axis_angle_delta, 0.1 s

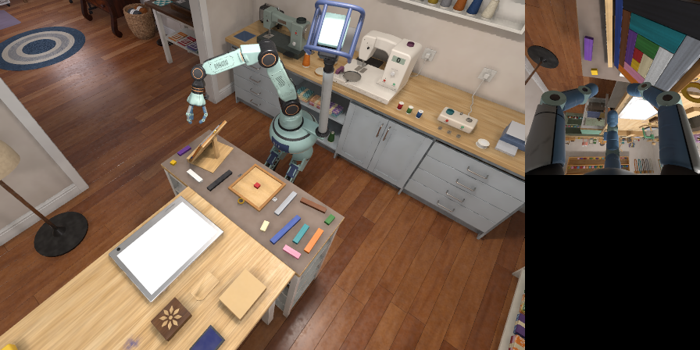R 467 -266 1100, 43 9 -90, 25 94 21, 49, tips 0 -32 146, 28 16 146, -28 16 146. Base. Camera 1125 787 2126, -47 -40 -79, -65 76 0

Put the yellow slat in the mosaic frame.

position: 6.3 -1.3 -3.2; rotation: -0.01 -0.10 -1.00 7.3; gripper: 4.9; thumb: 0.0 0.0 0.0; index: 0.0 0.0 0.0; middle: 0.0 0.0 0.0
base: 0.0 0.0 0.0
